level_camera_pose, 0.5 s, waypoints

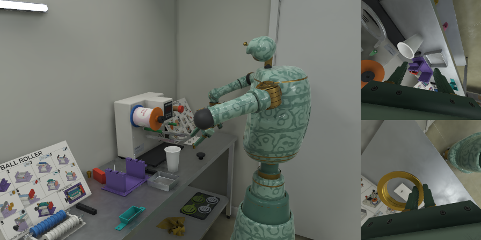R 237 604 1989, -1 100 1, 51 1 -86, 14. L 72 533 1441, -62 77 16, 21 36 -91, 66. Base. Camera 1520, 0 28 96, 100 1 0
R559651747499600501551501414014 L518633610438577516521536409066 B500500500

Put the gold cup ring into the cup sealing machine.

R560632707499600500551500414000
